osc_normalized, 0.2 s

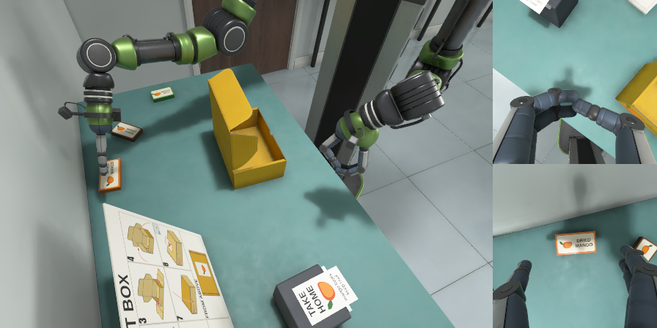R 704 -403 127, 19 -17 -97, -64 -76 1, 126, tips 0 -75 145, 12 74 146, -12 74 147. L 437 142 155, 34 0 -94, 0 -100 0, 0, tips 0 5 128, 12 -4 130, -12 -3 130. Base. Camera 920 190 714, -52 -34 -78, -57 82 2

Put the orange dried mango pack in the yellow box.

[0.009, -0.013, -0.102, 0.000, 0.000, 0.000, -1.00, 0.000, 0.000, 0.000, 0.000, 0.000, 0.000, 0.000, 0.000, 0.000, 0.000, 0.000, 0.000, 0.000, 0.000, 0.000, 1.00, 0.000, 0.000, 0.000, 0.000, 0.000, 0.000, 0.000, 0.000, 0.000, 0.000, 0.000, 0.000]
